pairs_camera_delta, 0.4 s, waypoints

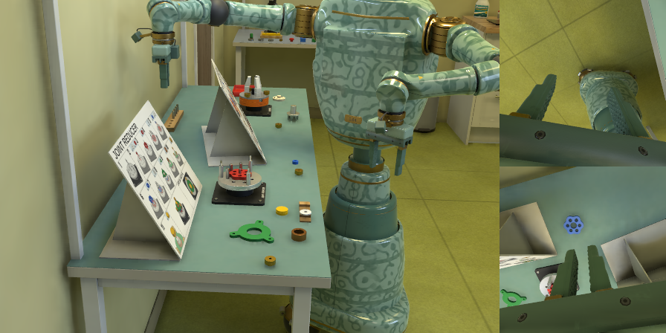R -255 -251 1768, -2 92 39, 6 -38 92, 15. L 356 0 1544, -2 93 38, -73 -27 63, 66. Base. Camera 1538, 2 -93 -37

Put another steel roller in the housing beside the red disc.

R: position x=-8 y=-7 z=+5 rotation rx=+0.0 ry=-0.4 rz=-0.2 | L: position x=+0 y=+0 z=+0 | base forward=+0 left=+0 turn_left=+0.0
